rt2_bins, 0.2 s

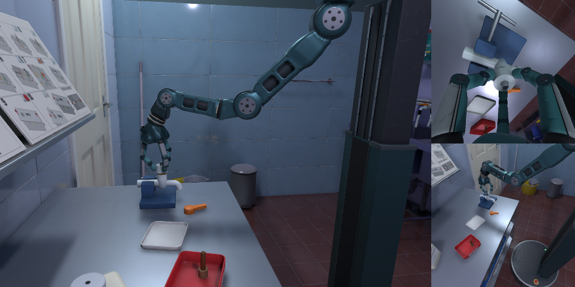R 602 -71 125, -16 0 -99, -99 -3 16, 36, tips 0 -25 152, 24 14 153, -23 13 153. Base. Camera 438 945 458, -3 -97 -24, -100 2 1

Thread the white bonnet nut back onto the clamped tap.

0 128 128 128 129 128 152 190 128 126 128 130 129 127 127 129 128 128 128 128
